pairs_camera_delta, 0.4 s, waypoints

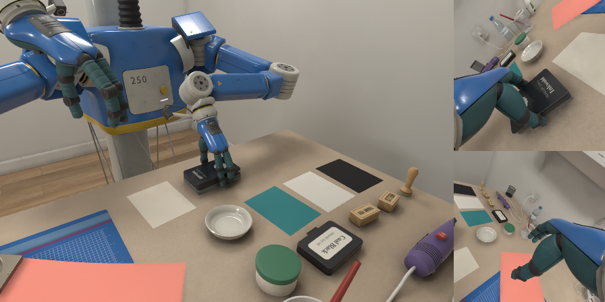R -192 -57 420, 13 87 48, 86 14 -49, 79, tips 15 0 124, 21 94 125, 4 94 125. L -33 56 744, -1 88 47, -59 -38 71, 74, tips 15 -3 125, 20 -94 127, 4 -90 125. Camera 1170, 1 -88 -47

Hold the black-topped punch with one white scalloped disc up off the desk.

R: position x=+21 y=-45 z=+2 rotation rx=+0.4 ry=-9.7 rz=-12.8 grip=+1 thumb thumb_x=+0 thumb_y=-1 thumb_z=+1 index index_x=+0 index_y=+0 index_z=+1 middle middle_x=+0 middle_y=-1 middle_z=+0 | L: position x=-1 y=-83 z=-105 rotation rx=-10.2 ry=-5.7 rz=+22.2 grip=-14 thumb thumb_x=+2 thumb_y=-39 thumb_z=-5 index index_x=-1 index_y=+17 index_z=+2 middle middle_x=+0 middle_y=+13 middle_z=-2
